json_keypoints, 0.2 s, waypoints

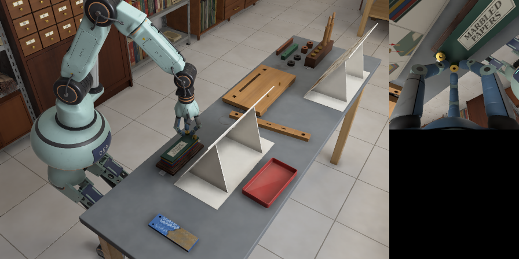R 404 67 79, 0 0 -100, -100 5 0, 24, tips 0 -20 146, 17 10 146, -17 10 146. Base. Camera 813 -952 1004, -27 72 -64, 94 34 -1
{"arm": {"points": [403.1, 66.3, 199.3, 425.3, 65.5, 79.4, 381.8, 67.8, 79.2], "thumb": [0.0, -19.6, 146.3], "index": [17.4, 10.2, 146.3], "middle": [-17.1, 9.6, 146.3]}, "base": [0.0, 0.0, 0.000]}

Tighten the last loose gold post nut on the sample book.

{"arm": {"points": [402.8, 66.4, 195.2, 425.2, 66.8, 75.2, 381.4, 66.7, 75.1], "thumb": [0.0, -19.7, 146.3], "index": [17.5, 10.4, 146.2], "middle": [-16.8, 9.4, 146.2]}, "base": [-0.2, -0.1, 0.000]}
